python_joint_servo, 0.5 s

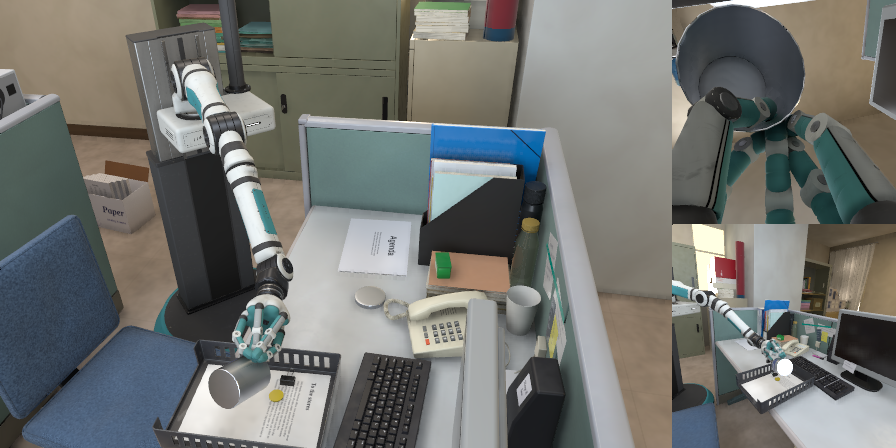R joints 8 91 38 -138 43 119, 954 -236 179, 82 -57 -7, 33 36 87, 13, tips 0 -24 146, 5 0 145, -6 4 147, 0 -12 142, -13 -4 142. Torso joints 738. Camera 1739 -509 999, -73 43 -54, 53 85 -3
arm.servo_j([0.135, 1.586, 0.657, -2.406, 0.742, 2.085])
arm.gripper.move(0.013)
arm.move_thumb(0.000, -0.024, 0.146)
arm.move_index(0.005, 0.000, 0.145)
arm.move_middle(-0.006, 0.004, 0.147)
arm.move_ring(0.000, -0.012, 0.142)
arm.move_little(-0.013, -0.004, 0.142)
torso.move(0.738)

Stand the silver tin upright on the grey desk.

arm.servo_j([0.116, 1.298, 1.139, -2.521, 0.791, 1.762])
arm.gripper.move(0.012)
arm.move_thumb(0.001, -0.006, 0.136)
arm.move_index(-0.014, 0.005, 0.131)
arm.move_middle(-0.014, -0.019, 0.132)
arm.move_ring(0.003, -0.012, 0.141)
arm.move_little(-0.002, -0.001, 0.135)
